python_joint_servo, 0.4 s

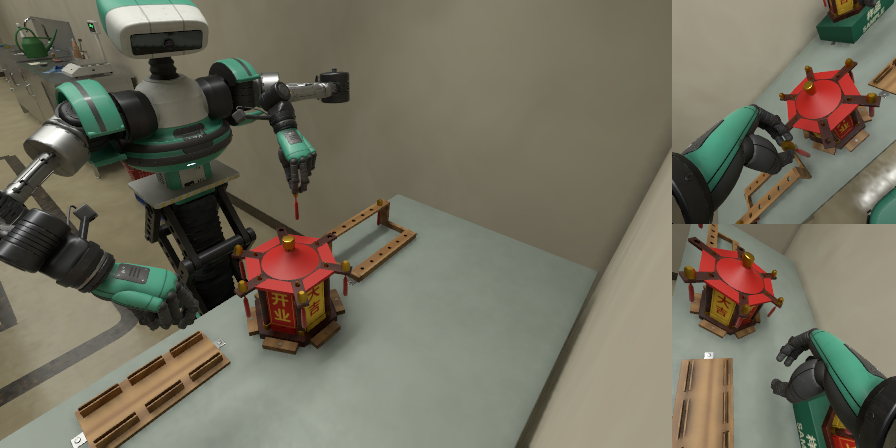R joints 58 56 -38 78 93 -81 -43, 543 -322 237, -1 2 -100, 56 83 1, 28, tips 15 25 124, 24 68 125, 6 68 125, -10 40 66, -21 40 60. L joints 91 55 -80 134 61 -79 66, 405 84 278, 3 -2 -100, -97 25 -3, 11, tips 15 -35 124, 24 -61 125, 6 -61 125, -10 -43 56, -22 -42 51. Torso joints 351. Base. Camera 1020 -428 689, -57 61 -55, 74 68 -1
right.servo_j([1.016, 0.970, -0.664, 1.369, 1.622, -1.412, -0.746])
right.gripper.move(0.028)
right.move_thumb(0.015, 0.025, 0.124)
right.move_index(0.024, 0.068, 0.125)
right.move_middle(0.006, 0.068, 0.125)
right.move_ring(-0.010, 0.040, 0.066)
right.move_little(-0.021, 0.040, 0.060)
left.servo_j([1.594, 0.959, -1.402, 2.334, 1.070, -1.384, 1.153])
left.gripper.move(0.011)
left.move_thumb(0.015, -0.035, 0.124)
left.move_index(0.024, -0.061, 0.125)
left.move_middle(0.006, -0.061, 0.125)
left.move_ring(-0.010, -0.043, 0.056)
left.move_little(-0.022, -0.042, 0.051)
torso.move(0.351)
base.move(0.000, 0.000, 0.000)

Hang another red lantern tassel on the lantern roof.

right.servo_j([1.016, 0.970, -0.664, 1.370, 1.623, -1.411, -0.746])
left.servo_j([1.599, 0.825, -1.397, 2.301, 1.048, -1.439, 1.238])
left.gripper.move(0.000)
left.move_thumb(0.015, -0.047, 0.120)
left.move_index(0.023, -0.054, 0.123)
left.move_middle(0.006, -0.054, 0.122)
left.move_little(-0.021, -0.042, 0.051)
